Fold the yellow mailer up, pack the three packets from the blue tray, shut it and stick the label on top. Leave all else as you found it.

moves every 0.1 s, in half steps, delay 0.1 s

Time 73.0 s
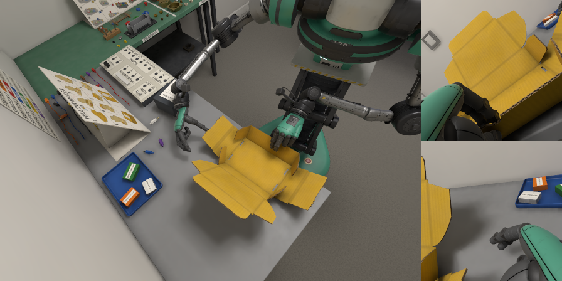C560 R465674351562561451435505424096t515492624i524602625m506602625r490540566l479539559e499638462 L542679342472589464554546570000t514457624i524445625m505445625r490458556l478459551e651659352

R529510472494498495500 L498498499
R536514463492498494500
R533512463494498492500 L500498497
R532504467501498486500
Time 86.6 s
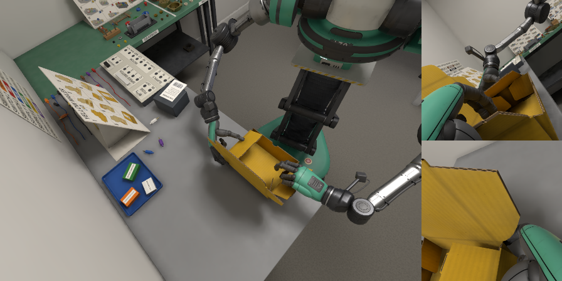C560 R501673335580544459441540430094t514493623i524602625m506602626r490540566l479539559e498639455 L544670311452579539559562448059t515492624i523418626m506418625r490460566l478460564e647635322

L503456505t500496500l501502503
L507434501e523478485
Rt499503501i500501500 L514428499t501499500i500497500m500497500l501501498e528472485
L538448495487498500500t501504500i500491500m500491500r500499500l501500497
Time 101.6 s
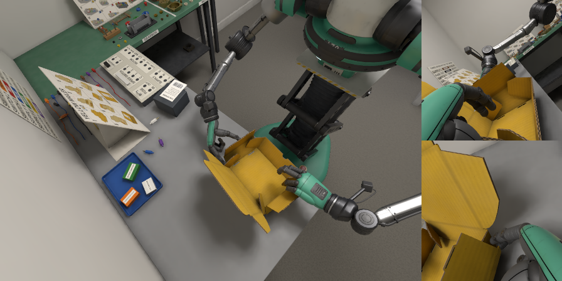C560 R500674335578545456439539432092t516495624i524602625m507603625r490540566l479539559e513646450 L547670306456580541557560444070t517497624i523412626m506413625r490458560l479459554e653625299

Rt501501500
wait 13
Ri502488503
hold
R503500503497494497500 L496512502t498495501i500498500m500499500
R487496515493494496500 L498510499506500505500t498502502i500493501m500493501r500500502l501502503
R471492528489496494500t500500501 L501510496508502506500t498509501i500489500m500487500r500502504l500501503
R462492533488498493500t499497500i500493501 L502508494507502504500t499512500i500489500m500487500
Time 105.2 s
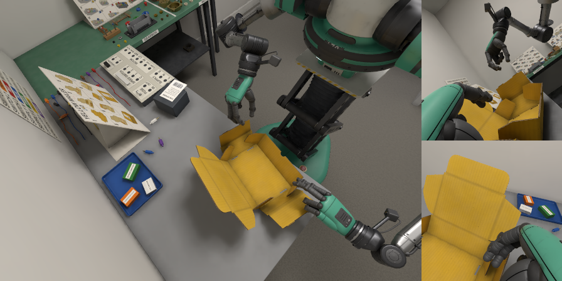C560 R515643349522592467418499443029t515524624i524568625m507568625r490540566l479539559e504635454 L557667290449567553547574452096t515512623i524394624m506394626r490460566l479461559e651631302

R582524454516510531500t500502500r500500501l500500501 L549496419507478488500
R578528450516510531500t501509498i500494499m500495499r500500499l501500500 L552496416504474485500
R573534443516508534500t500499501i501500500m500500501r500500501l501500500 L541494435503480487500
R568540440516508534500t500507499i500496499m500497499r500500499l500500499 L521498468
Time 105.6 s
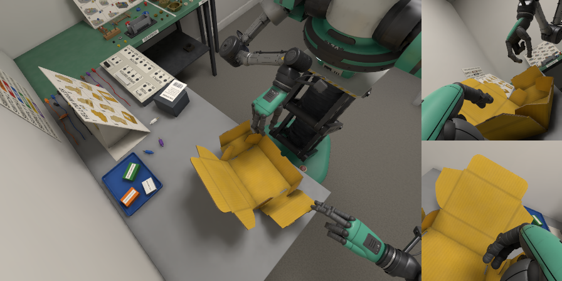C560 R533648338494598479416483449016t516533623i523564625m506564624r490540565l479539559e511638421 L569666271446569548560572464096t515510624i523397625m506395626r490460566l479461559e653629301

R552532452512508526500t499493502i500503501m500503501r500500501l500500501e562514422 L504500493
R526516478e544518466 L499500502500500500500
hold
Rt500498500
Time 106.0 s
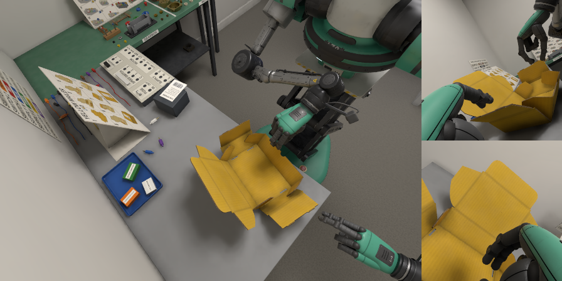C560 R542654330478597487417474451022t515528624i524565625m506566625r490540566l479539560e520640411 L570666269446570548562571466096t515510624i523397625m506395626r490460566l479461559e653629301

hold
hold
R508524509498500506500
R516548518494498511500
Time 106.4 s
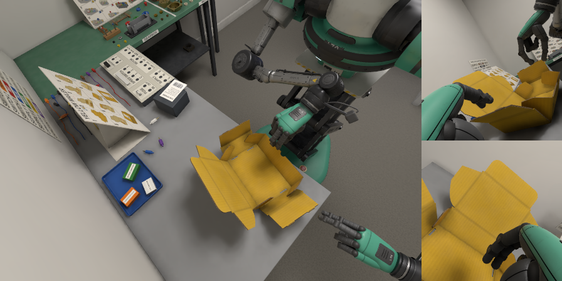C560 R542654331478597486417474451024t515528624i524566626m506566625r490540566l479539560e520641412 L570665269447570548562571466096t515510624i523397625m506395626r490460566l479461559e653629301

R516562521493498512500
R513562519493500512500
R508564512491500514500
R502564507491498514500e502510517
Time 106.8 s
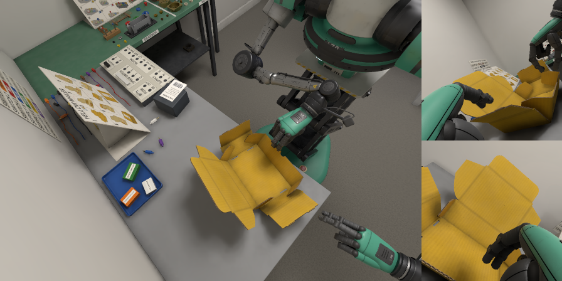C560 R544667335469593481420464452024t515528624i524566626m506566625r490540566l479539560e521645417 L570665269447570548562571466096t515510624i523397625m506395626r490460566l479461559e653629301

R496564502493498512500e500506513
R491560498493498512500
R494538498
R498514499
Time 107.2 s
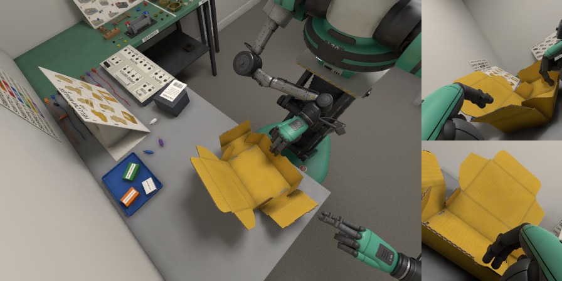C560 R543680334461589476425454453024t515527624i524566626m506566625r490540566l479539560e521646420 L570665269447570548562571466096t515510624i523397625m506395626r490460566l479461559e653629301

hold
Rt500503500i500497500m500498500
Rt500505500i500494500m500496500
Rm500496500
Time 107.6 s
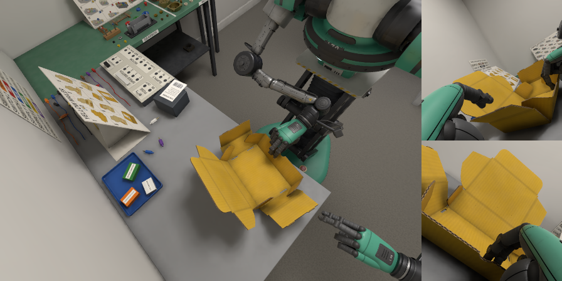C560 R543680334461589475425454453020t515530624i524563626m506565625r490540566l479539560e521647420 L570665269447570548562571466096t515510624i523397625m506395626r490460566l479461559e653629301

Rt500504500i500494500m500495500
Rt500504500i500500499m500495500
Rt500504500m500495500
Rt500504500m500495500
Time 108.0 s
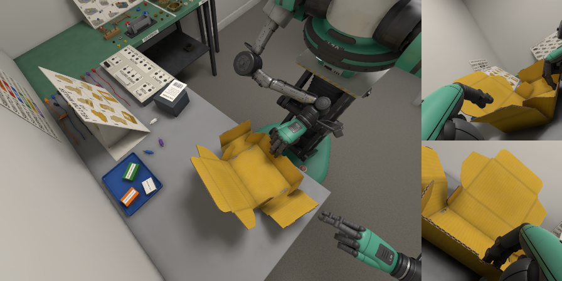C560 R543680334461589475425454453010t515535624i524561625m506559625r490540566l479539560e521647420 L570665269447570548562571466096t515510624i523397625m506395626r490460566l479461559e653629301

Rt500504500i500501500m500501500
Rt500504500i500502501m500501500
Rt500504500
Rt500504500i500501500
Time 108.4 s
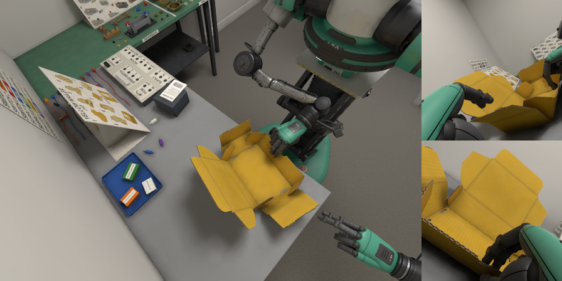C560 R543680334461589475425454453007t515539624i524563626m506559625r490540566l479539560e521647420 L570665269447570548562571466096t515510624i523397625m506395626r490460566l479461559e653629301

Rt500502500i500499500m500499500
Rt501508497i499494498m500495498r500500499l500500499
Rt500502500i500498500m500498500r500499500
Rt500499500i500495500m500499500
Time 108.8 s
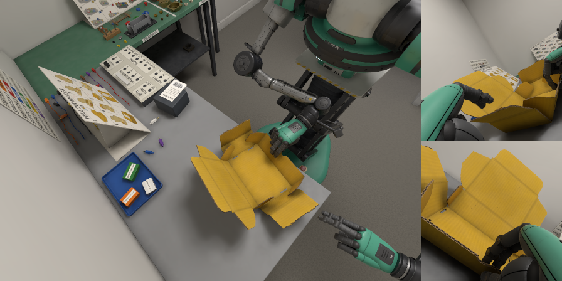C560 R543680334461589475425454453001t516543624i523559625m507558625r490540566l479539559e521647420 L570665269447570548562571466096t515510624i523397625m506395626r490460566l479461559e653629301

hold
Ri500496500r500501500l500500501
Rt500505498m500497498
Rt502519493i498492497m499491496r500501498l500500498
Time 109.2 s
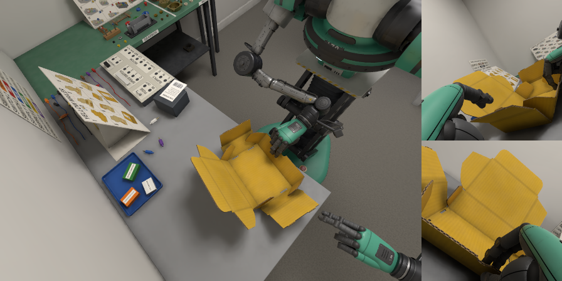C560 R543680334461589475425454453002t515541624i524557626m506558625r490540566l478539560e521646420 L570665269447570548562571466096t515510624i523397625m506395626r490460566l479461559e653629301

Rt503530486i497486494m499486493r500500497l501500497
Rt504532483i497484492m499484492
Ri497484492r500500497l501501497
Rr500500497
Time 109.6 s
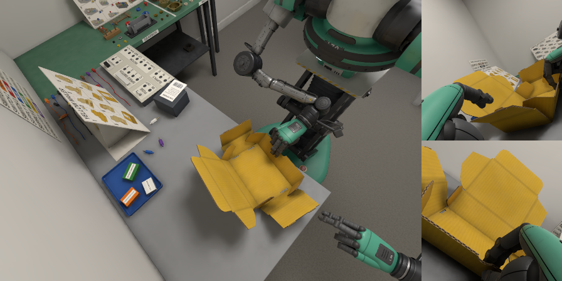C560 R543680334461589475425454453000t516544624i523556625m510556624r490540563l479539557e521646420 L570665269447570548562571466096t515510624i523397625m506395626r490460566l479461559e653629301

Rt503531483i497485493l501501498
Rr500500497l500500498
R499500502 L500500500501498498500t500498501i500501500m500502500
R495500506500492500500m495484492r500501497l500500498 L502502494509490492500t500495501m500501500r500500499e508506506
R491500511500484500500 L507504488520480485500t500491502i500502500m500503500r500499498l500500498
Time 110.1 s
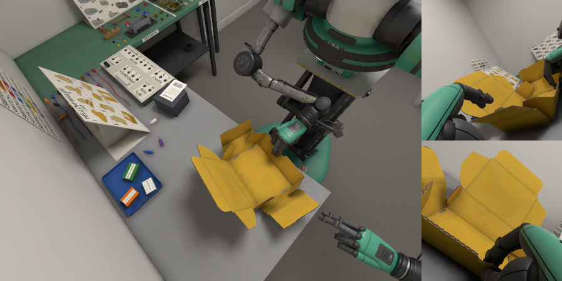C560 R543680334461589475425454453000t516544624i523556625m510556624r490540559l479540554e520646421 L570666269447570548563571467096t515509624i523400626m506396626r490460566l479461559e653629301

R489500514500480500500 L504508485525474482500t500499500i501496499m500500499r500499500l500501500e517510511
R489500514500478500500m497485492r499501498l500501499 L496510486525474482500t500503499m500501499r500500501l500500501e511514515
R489500514500478500500 L488514490524476481500t500505499i501495499l500500501e510512513
R487500513500478500500 L486514491524474481500
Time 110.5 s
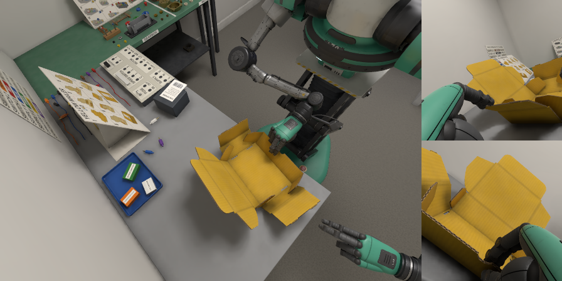C560 R541680337465589470433454442000t516544624i523557625m508555624r490542557l479541552e513643428 L570667266447568551575565491094t515506624i524398626m506397625r490460566l479461559e656632304

R489500514500478500500r500501499l500501499 L488514493524474481500m500500501
R490500512500480500500 L487512494524474484500
R494500508498488499500 L484512494524474484500
L484512494524474481500
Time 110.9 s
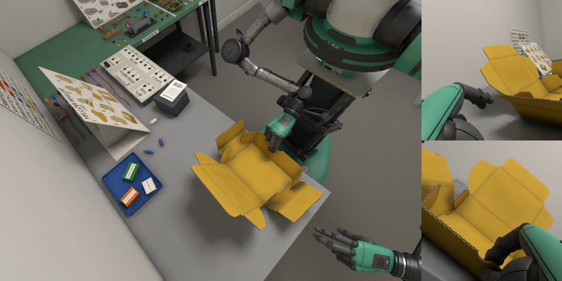C560 R539680339470589465442454433000t517544624i523557625m509555624r490542556l478542551e508639434 L567670265447566553583554517096t515509624i524398626m506397626r490460566l479461559e660631305

L485512496524476481500
L484512497524476481500e512500507
L484512497525474482500e513498506
L484512497525474482500
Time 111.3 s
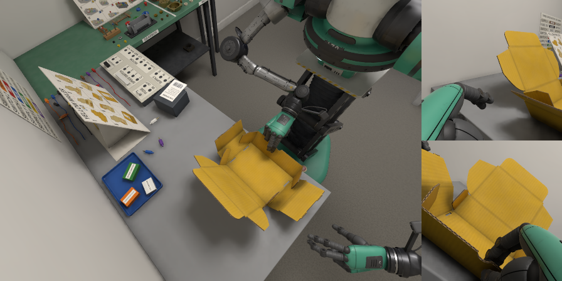C560 R539680339470589464442454433000t517544624i523557625m509555624r490542556l478542551e508639435 L564673264447564555584536540096t515509624i524398626m506398626r490460566l479461559e662631306

L484512497524474481500
L484512497524474481500
L484510497522474482500
Rt502531483i498485494m496484492r500501500 L484510497522474482500
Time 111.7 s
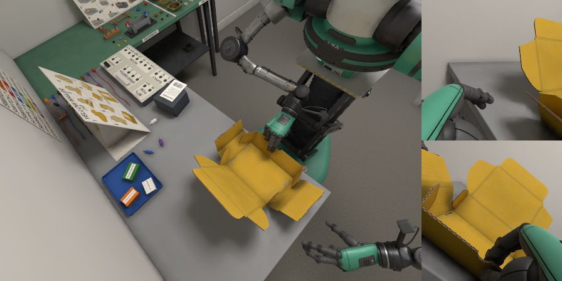C560 R539680339470589464442454433000t517544624i523557625m509555624r490542556l478542551e508639435 L560675264445561557579516560096t515509624i524398626m506398626r490460566l479461559e664627304

L484510497524474481500
L485510496522476482500
Rm499486492 L491506498515486489500
L497502500
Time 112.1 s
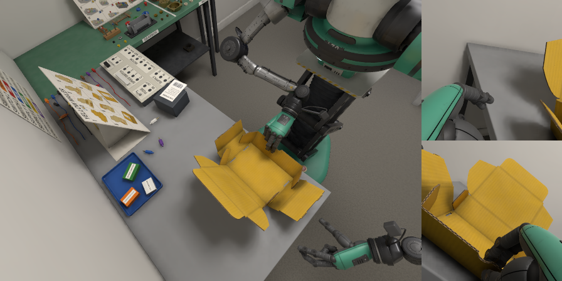C560 R539680339470589464442454433000t516544624i524557625m505555625r490543556l478542551e508639435 L557678263443559557568495573096t515509624i524398626m506398626r490460566l479461559e664623302

hold
hold
hold
R499502502500498500500 L503500503500498500500 B500502498
R497502503500496500500 L506500505500496500500 B500505494
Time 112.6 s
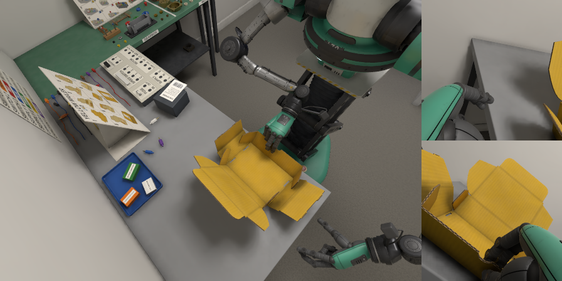C560 R539680339470589464442454433000t516544623i524557625m505555624r490543556l478542551e508639435 L557678263443559557567494574096t515509624i524398626m506398626r490460566l479461559e665622302

R497502503500496500500 L511500506500496500500 B500509490
R497500503500494500500 L512500507500496500500 B500511487
R496500505500494500500 L514500509500494500500 B500513485
R498500506500494500500 L514500509500494500500 B500513485
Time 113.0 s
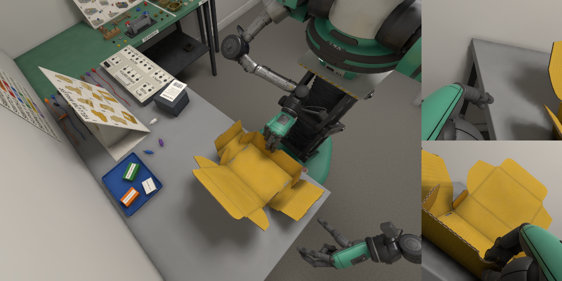C560 R539680339470588464443453433000t516544623i524557625m505555624r490543556l478542551e510638437 L557678264443559557567494574096t515509624i524398626m506398626r490460566l479461559e667619297

R498502506500494500500e489488507 L512498507500494500500 B499512486
L509500508 B499510488
R497500503501496498500 L506500508500498500500 B500507492
B500504496
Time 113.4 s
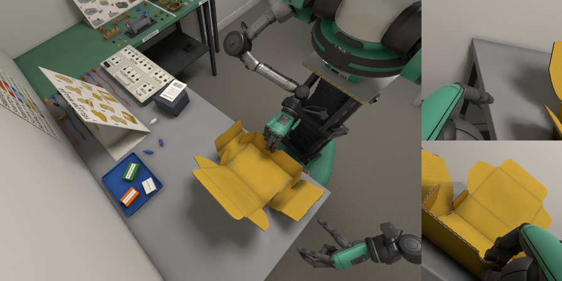C560 R539680339470588464442453433000t515544623i524557625m505555624r490543556l478542551e512636439 L557678264443559557567494574096t515509624i524398626m506398626r490460566l479461559e669617292

hold
R499502502500500500500
Rt502530483m500487493
hold
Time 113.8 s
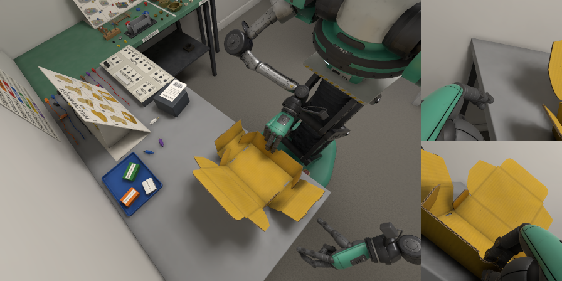C560 R539680339470589464443454433000t516544623i524557625m505555624r490543556l478542551e513636439 L557678264443559557567494574096t515509624i524398626m506398626r490460566l479461559e669617292

hold
R500500500500502500500 L473498511500506503500
R498498499500504500500 L445498522503510505500
R498498499500504500500 L431498526504512508500
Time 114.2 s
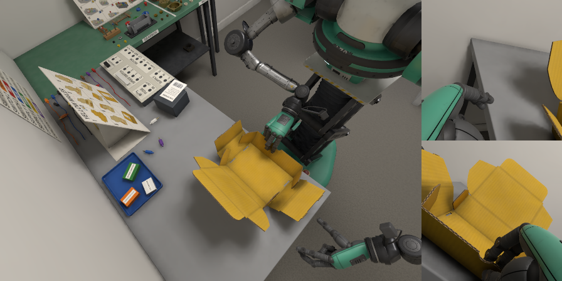C560 R539680339470589465442453433000t515544623i524557625m503555624r490543556l478542551e513636438 L553677265444558559569495572096t515509624i524398626m506398626r490460566l479461559e665621292

R498498499500504500500 L437498526505512507500
R498500499500506500500 L451496527510510500500
R498500499500506500500 L466494526519506495500
R500498500 L474494525525504492500
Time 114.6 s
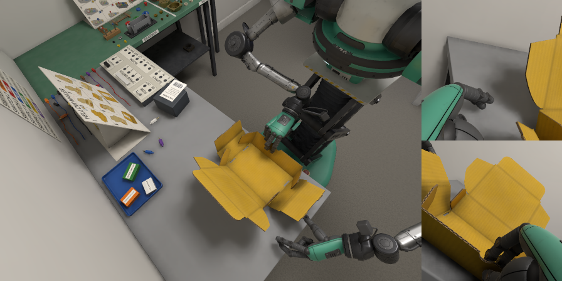C560 R539680339469589466440453435000t515545623i524557625m503556625r490543556l478542551e514637437 L542677271447553567575492566096t515509624i524398626m506398626r490460566l479461559e657627291

R500498500502504501500 L475494526526506490500
L475494524520514491500
R500500500500502500500t501530484i497484493m502485493 L477496522514522493500
R500500500 L478496518509524495500
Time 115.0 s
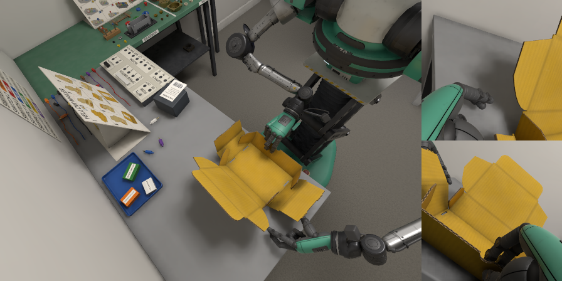C560 R538679339467589467439454436000t515545623i524557625m503556625r490543556l478542551e514638436 L537676277456544578579477557096t515509624i524398626m506398626r490460566l479461559e649629290

L478496518509526495500
L479498516509528495500
L480498512508530496500
L482498509507532498500
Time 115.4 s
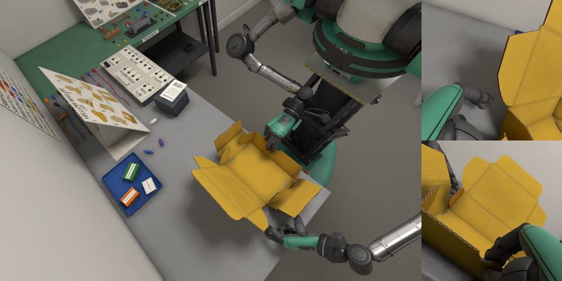C560 R538679339467588467438453437000t515545623i524557625m506556625r490543556l478542551e514638436 L533675280474539588587471539096t515509624i524398625m506398626r490460566l479461559e635631290

L484498510507532498500
L483498512507532498500
R500500500501500498500 L484498513508528496500
R495498496510500490500 L493496515508512494500
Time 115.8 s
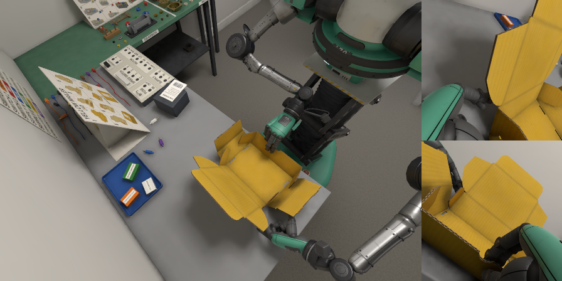C560 R538679339467589467438453437000t515545623i524557625m506556625r490543556l478542551e514638436 L531675283495533594593468516096t515509624i524398625m506398626r490460566l479461559e616629292

R491496492517500483500 L506496518506496489500
R489494488521500478500 L515494520505486488500e564506485
R489494488523498478500 L515494520505484488500
R487496487525498476500e488480483 L513496521502482488500
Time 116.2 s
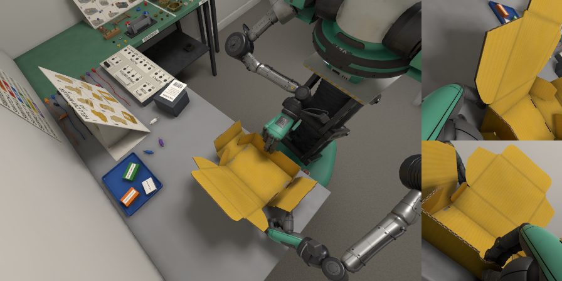C560 R537679338478595478433469432000t515545623i524557625m506556625r490543556l478542551e513636434 L532674287495530595590461517096t515509624i524398625m506398626r490460566l479461559e625630290

R487498487525500476500e489482478 L513498521500480490500t501500500
R486500489525500476500e492484478 L515498523499480492500
R489502488525500476500 L515498523499480492500i499501500
R491502492516500484500 L507498519498478493500
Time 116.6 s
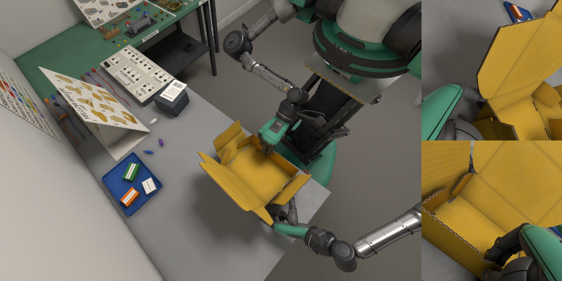C560 R535678336495600495430493429000t515544624i524557625m506556625r490543556l478542551e511632430 L534673291484531594584455529096t515508624i524397625m506397626r490460566l479461559e638629289

L502500517496478492500m500501500
R498504499501500498500 L499500514494476492500i500501501
L497500516492476494500
L497502516490478500500t502500500m500502500
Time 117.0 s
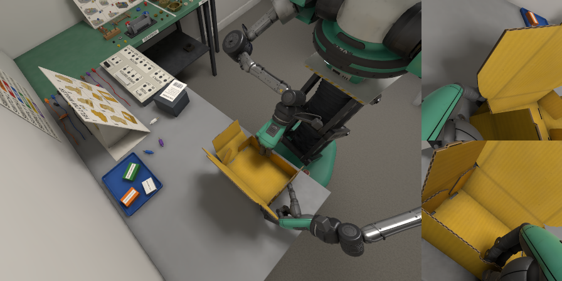C560 R535678335500600500430500428000t515544624i524556625m506556625r490543556l478542551e511632429 L534673294470535589575452545096t514509624i524398625m507397625r490460566l479461559e647626288

L497504516487480503500
L499506517483482504500
L497508519485484506500
L497506516489490504500t501498500m500499500
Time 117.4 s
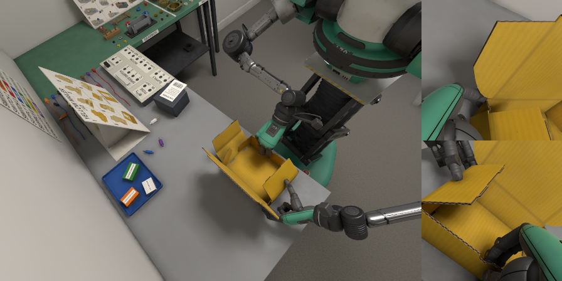C560 R535678335500600500430500428000t515544624i524556625m506555625r490543556l478542551e511632429 L534673295458543580569458558096t517510624i524397625m507398625r490460566l479461559e652622287

Lt499498500
Lt498497500
Rt502531483m499486492 Lt498495501
Lt498494502
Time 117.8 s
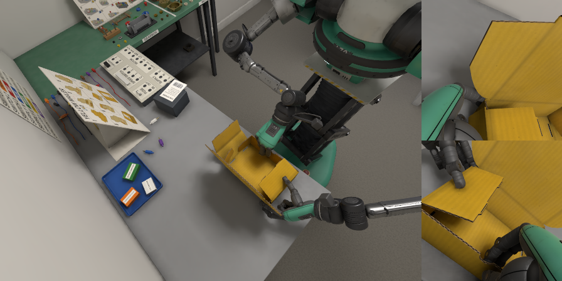C560 R535678335500600500430500428000t515544624i524556625m506555625r490543556l478542551e511632429 L533673296455544578568460562096t517510623i524397625m507397625r490460566l479461559e653622287

L501506506499498502500t498495501
L502506507497496503500t498494501i500502500
L504506508495496503500t498495501
Rt501524488i498489495m497489494 L504506508496496502500t497495501
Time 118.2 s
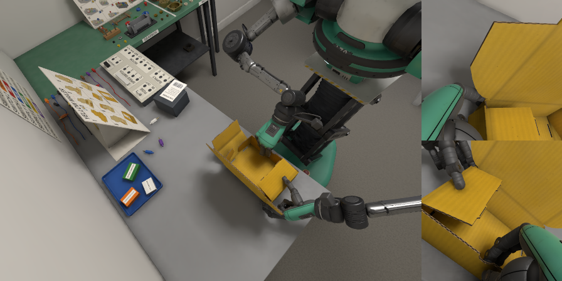C560 R534678336500600500430500428000t515544624i524556625m509555625r490543556l478542551e511632429 L534673297454544577567461563095t517507624i524398625m507397625r490460566l479461559e654621287

Rt500509497i499496499m499496498 L502506507i500502501m500501500
Rt500499500i500501500m501500500 L501506506497498500500i500503501
Rt500499500m501501500 Li500503501
Rt500499500i500502500m501502500 Lt496498500i500501500m500502500
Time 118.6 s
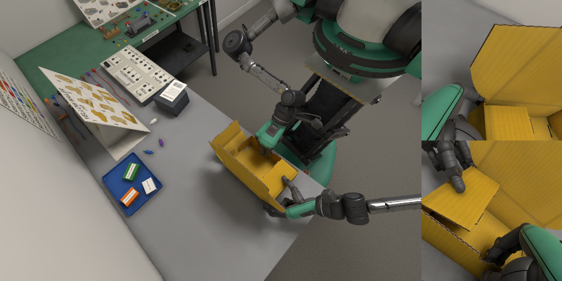C560 R534678335500600500430500428000t515542624i524557625m509556625r490543556l478542551e511632429 L534673298452545576567463564092t516505625i524399626m507397625r490460566l479461559e655620287

Rt500499499i500503500m500503500
Rt500494499i500506500m500506500r500499501l500499501 L500506500m499502500
Rt500488499i500508500m499507500r500500503 Lt496497500i500499500
Rt500488500i500506500m498505500r500499504l501498505
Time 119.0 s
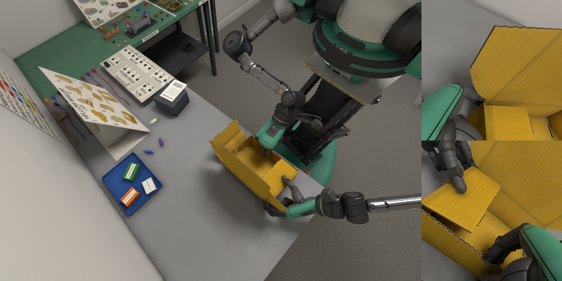C560 R535678335500600500430500428008t515538624i524561625m509561625r490543557l478541551e511632429 L534674298452545575567463565092t517505624i524399625m506397625r490460566l479461559e655620287

Rt500493500i500502500r500499503l500499503 Lt495497500i500499500
Rt500498501r500498506l500500504 Lt495496501
Rm499500500l500499504
R500496500t500497500i500503500m499504500r500499505l501499504
